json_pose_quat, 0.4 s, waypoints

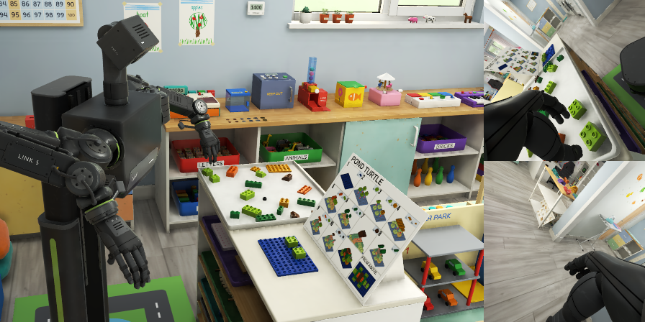R 276 -440 273, 0 0 -100, 92 -39 0, 81, tips 13 -10 103, 18 89 104, 3 90 105, -11 90 102, -24 88 86. L 141 598 73, 11 8 -99, -68 74 -1, 40, tips 13 -13 105, 20 -66 105, 5 -66 105, -9 -34 55, -18 -33 50. Base. Camera 675 -1260 910, -19 90 -40, 97 23 5
{"right": {"position": [0.276, -0.440, 0.273], "rotation": [0.001, -0.833, -0.553, 0.002], "gripper": 0.081, "thumb": [0.013, -0.010, 0.103], "index": [0.018, 0.089, 0.104], "middle": [0.003, 0.090, 0.105], "ring": [-0.011, 0.090, 0.102], "little": [-0.024, 0.088, 0.086]}, "left": {"position": [0.141, 0.598, 0.073], "rotation": [0.068, -0.363, 0.929, 0.019], "gripper": 0.040, "thumb": [0.013, -0.013, 0.105], "index": [0.020, -0.066, 0.105], "middle": [0.005, -0.066, 0.105], "ring": [-0.009, -0.034, 0.055], "little": [-0.018, -0.033, 0.050]}, "base": [0.000, 0.000, 0.000]}

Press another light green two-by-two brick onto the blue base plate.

{"right": {"position": [0.276, -0.441, 0.273], "rotation": [0.002, -0.833, -0.553, 0.002]}, "left": {"position": [0.140, 0.602, 0.073], "rotation": [0.065, -0.364, 0.929, 0.024], "thumb": [0.013, -0.012, 0.105], "index": [0.020, -0.065, 0.105], "little": [-0.018, -0.033, 0.049]}}
